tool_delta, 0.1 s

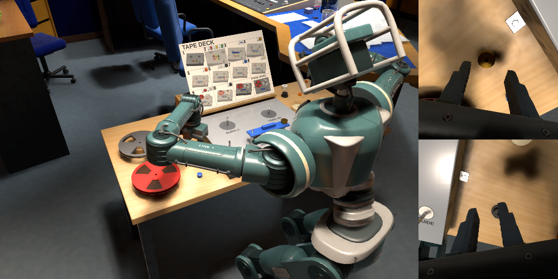R 446 661 1277, 0 100 0, 57 0 82, 26. L -76 776 1004, 0 100 0, 89 0 -46, 46. Base. Camera 838, -1 59 81, 100 2 0

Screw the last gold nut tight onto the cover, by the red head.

R500500500 L500500505500500500500 B500500500
